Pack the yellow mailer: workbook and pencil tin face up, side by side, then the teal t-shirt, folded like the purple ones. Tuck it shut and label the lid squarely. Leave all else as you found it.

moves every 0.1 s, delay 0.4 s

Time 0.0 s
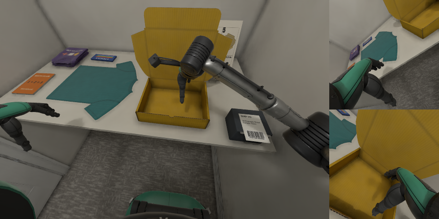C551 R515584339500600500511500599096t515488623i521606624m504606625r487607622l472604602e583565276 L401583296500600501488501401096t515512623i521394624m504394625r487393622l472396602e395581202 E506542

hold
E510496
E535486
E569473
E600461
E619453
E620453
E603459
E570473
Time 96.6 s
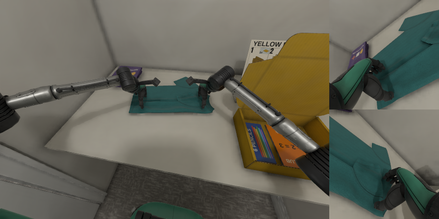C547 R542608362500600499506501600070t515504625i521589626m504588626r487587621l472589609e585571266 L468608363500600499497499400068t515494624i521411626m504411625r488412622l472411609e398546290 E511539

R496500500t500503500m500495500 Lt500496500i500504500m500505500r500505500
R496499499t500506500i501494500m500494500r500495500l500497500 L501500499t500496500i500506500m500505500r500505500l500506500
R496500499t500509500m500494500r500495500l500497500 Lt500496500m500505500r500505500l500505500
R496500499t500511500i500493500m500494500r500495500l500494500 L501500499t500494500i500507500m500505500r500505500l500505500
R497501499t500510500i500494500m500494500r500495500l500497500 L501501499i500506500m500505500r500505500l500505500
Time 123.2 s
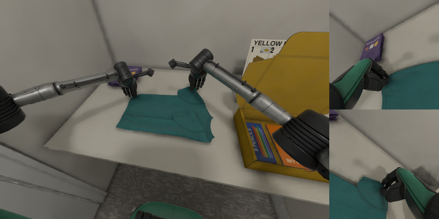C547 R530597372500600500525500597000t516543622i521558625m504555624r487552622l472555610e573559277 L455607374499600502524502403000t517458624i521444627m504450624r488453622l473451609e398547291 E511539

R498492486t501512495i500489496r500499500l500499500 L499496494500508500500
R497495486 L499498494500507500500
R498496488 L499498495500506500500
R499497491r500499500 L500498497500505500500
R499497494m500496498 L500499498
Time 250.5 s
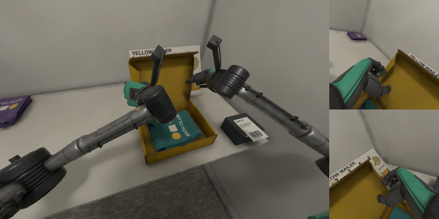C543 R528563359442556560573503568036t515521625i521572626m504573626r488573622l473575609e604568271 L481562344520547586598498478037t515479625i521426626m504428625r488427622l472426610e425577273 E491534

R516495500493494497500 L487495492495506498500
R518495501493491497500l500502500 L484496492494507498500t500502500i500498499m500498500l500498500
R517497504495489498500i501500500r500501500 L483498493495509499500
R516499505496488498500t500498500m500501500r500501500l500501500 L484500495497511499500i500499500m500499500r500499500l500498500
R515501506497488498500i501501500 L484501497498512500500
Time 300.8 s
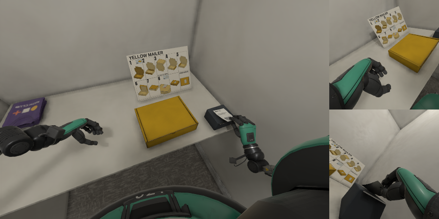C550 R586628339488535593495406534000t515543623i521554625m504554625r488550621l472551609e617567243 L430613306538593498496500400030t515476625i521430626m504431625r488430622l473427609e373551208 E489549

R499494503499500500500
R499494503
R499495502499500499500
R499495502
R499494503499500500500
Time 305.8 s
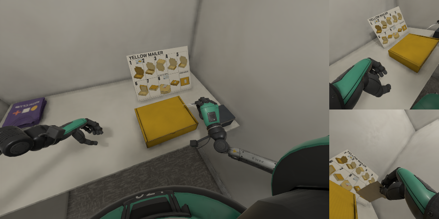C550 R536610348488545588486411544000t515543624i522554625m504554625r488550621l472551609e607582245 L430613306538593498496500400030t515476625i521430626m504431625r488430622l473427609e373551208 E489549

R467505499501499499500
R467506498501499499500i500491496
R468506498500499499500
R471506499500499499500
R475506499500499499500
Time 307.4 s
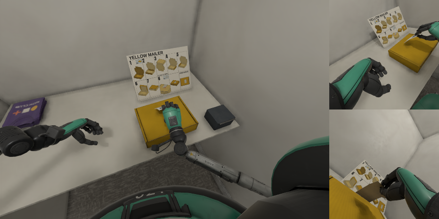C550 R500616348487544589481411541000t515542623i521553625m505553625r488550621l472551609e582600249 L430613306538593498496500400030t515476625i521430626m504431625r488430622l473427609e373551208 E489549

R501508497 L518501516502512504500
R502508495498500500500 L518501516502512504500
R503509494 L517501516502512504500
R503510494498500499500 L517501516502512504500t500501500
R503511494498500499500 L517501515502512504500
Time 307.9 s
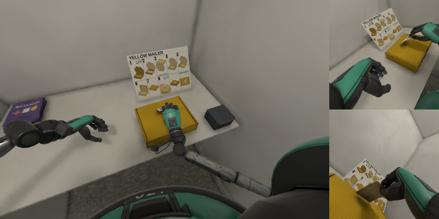C550 R500619348489544589481411542000t515542623i521553625m505553625r488550621l472551609e581600250 L436614311533594495482502402030t515476625i521430626m504431625r488430622l473427609e378566215 E489549

R502510494498500499500 L517501515503512504500
R502510495 L517500516503513504500
R502511495t502512496 L517500516502512505500
R502510496 L517501516502512505500
R501509497 L516501515502512504500m500499500r500499500
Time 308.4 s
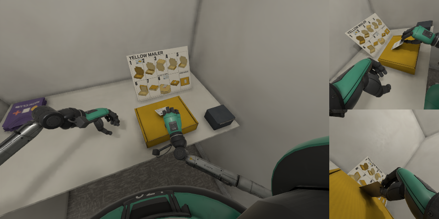C550 R502625345489548587480413545000t515542623i521553625m505553625r488550621l472551609e582600248 L445615320523597492458503409031t515477625i521430626m504431625r488430622l473427609e384576228 E489549

R501508498499500500500 L516501515503512504500
R501507498 L516501515503512504500
R501505498 L515501513502511504500
R500503499 L513501512501509503500
L510501509501507502500
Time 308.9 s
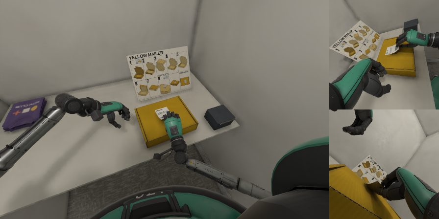C550 R502630343489548587479413546000t516543624i521553625m505553625r488550621l472551609e582600247 L454615328513599492438502421032t515477625i521430626m504430625r488429622l473427609e391580241 E489549

L507500506501505501500
L503500503501502501500
hold
hold
hold
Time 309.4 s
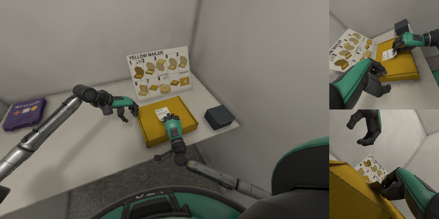C550 R502632342489549587479414546000t516543624i521553625m505553625r488550621l472551609e581600247 L460616333507599492427500432032t515477625i521430626m504430625r488429622l473427609e397581250 E489549

L505500504501502500500i500499500
L512501510501504500500
L519502516501506501500
L524504520502507502500t500501500l500499500
L526505522503508502500
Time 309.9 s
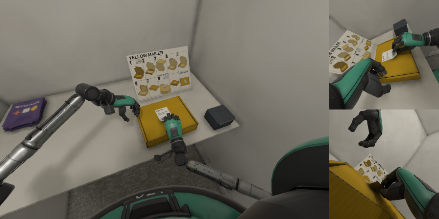C550 R503632342489549587479414546000t516542624i521553625m505553625r488550621l472551609e582600247 L461616335506600494426500433032t515477625i521430626m504430625r488429622l473427609e398581252 E489549

L526507521503508502500m500499500r500499500
L526508520503508501500
L526509519503508501500
L526510518503508501500
L526510518502508501500
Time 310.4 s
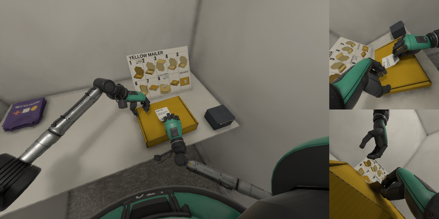C550 R502632342489549587479414546000t516542624i521553625m505553625r488550621l472551609e581600247 L474619346502600496417500445033t515477625i521429626m504429625r488428622l473427609e409581263 E489549

L526512517502507501500
L525514516501505500500
L522514514501504500500
L519514511501504500500
L514511508501503500500
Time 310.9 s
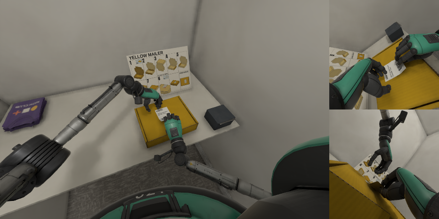C550 R502632342489549587479414546000t516542624i521553625m505553625r488550621l472551609e581600247 L488625356500600499410500457033t515477625i521429626m504429625r488428622l473427609e425578274 E489549

L510507506501502500500
L505503503
hold
L499500499500500500500
L499500500
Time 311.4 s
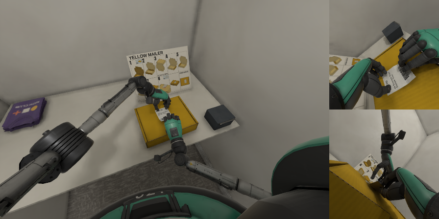C550 R502632342489549587479414546000t516542624i521553625m505553625r488550621l472551609e581600247 L496631361500600499407500462033t515477625i521429626m504429625r488428622l473427609e438574279 E489549

L500500500
hold
L500501500
L499503500
L500503500
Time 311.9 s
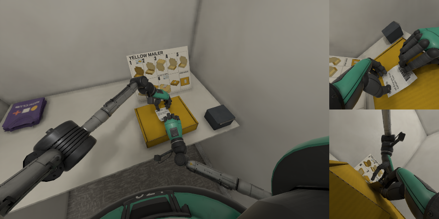C550 R503632342489549587479414546000t516542624i521553625m505553625r488550621l472551609e581600247 L497632361500600500407500463033t515477625i521429626m504429625r488428622l473427609e439574279 E489549

L500503499
L501503499
L500503500
L500503500
L500503500
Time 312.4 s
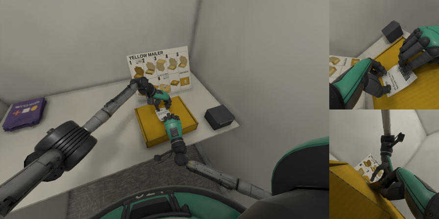C550 R502632342489549587479414546000t516542624i521553625m505553625r488550621l472551609e581600247 L497633361500600500407500463033t515477625i521429626m504429625r488428622l473427609e439574279 E489549

L500503500
L500503500e498497502
L500503500e497496502
L499503500e498497502
L500503500
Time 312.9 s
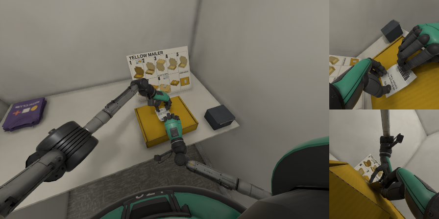C550 R502632342489549587479414546000t516542624i521553625m505553625r488550621l472551609e581600247 L497635361500600500407500463033t515477625i521429626m504429625r488428622l473427609e440574279 E489549

L499504500
L500500500i500499500
hold
hold
hold
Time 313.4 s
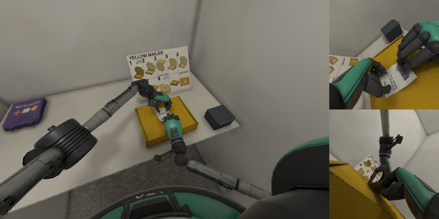C550 R502632343489549587479414546000t516542624i521553625m505553625r488550621l472551609e581600248 L497636361500600500407500463033t515478625i521429625m504429625r488428622l473427609e439573281 E489549

hold
hold
R500499501t502510496m500496498 L499501500
R500498501t501504499i499496499m500498499
R499497501t500499500i500501500m500501500 L499502500
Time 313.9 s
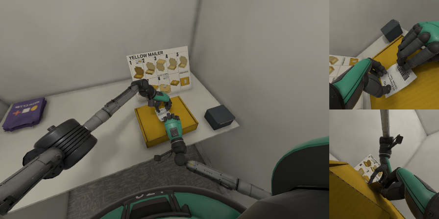C550 R502632342489549587479414546000t516542624i521553625m505553625r488550621l472551609e581600247 L497636361500600500407500463034t515478625i521429625m504429625r488428622l473427609e439573280 E489549

R499497502r500501500l500501500 Lm500500501
R499497502t500499500i500501500m500501500r500502500l500502500
R499497502t500501500r500501500l500501500
R500498500t500498500i500502500m500502500r500503500l500503500 Lt500500499
R501498498t500490500i500508500m500508500r500508500l500510500
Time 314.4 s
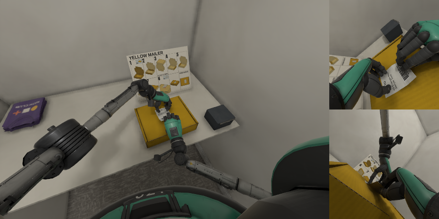C550 R502631343489549587479414546000t516541624i521554625m504555625r488551621l472551609e581600248 L497636361500600500407500463034t515477625i521429625m504429625r488428622l473427609e439573280 E489549

R503498494t500486500i500510500m500509500r500508500l500513500
R503498492t499493500i500501500m500501500r500504501l500506500
R504498490t499492499i500503500m500503500r500506501l501506500 Lt500500501m499498501
R505497488t498494499i500502500m500503500r499506501l501504500
R505496487t498493499i500505500m500506500r499507500l501506500
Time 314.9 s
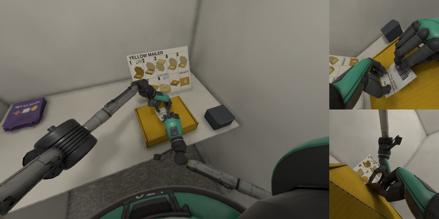C550 R503630342489549587479414546017t516530624i521562625m504562625r488559621l472563609e582600247 L497636361500600500407500463033t515477624i521429625m504430625r488428622l473427609e439573280 E489549

R505495486i500504500
R506493486i500503500r500503500l500503500 Lt498501500m500498500
R505492486
R503494492t500501500
hold
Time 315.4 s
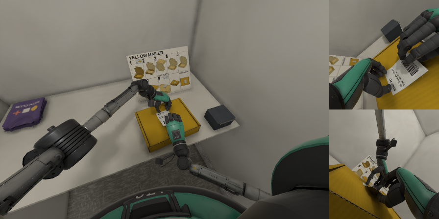C550 R505628336489549587479414546029t515522624i521566625m504566625r487566622l473569609e586598244 L497635361500600500407500463033t516477625i521429625m504429625r488428622l473427609e439573280 E489549

R500500501t500502501
Rt500503501
R500500500
Rt500503500
hold
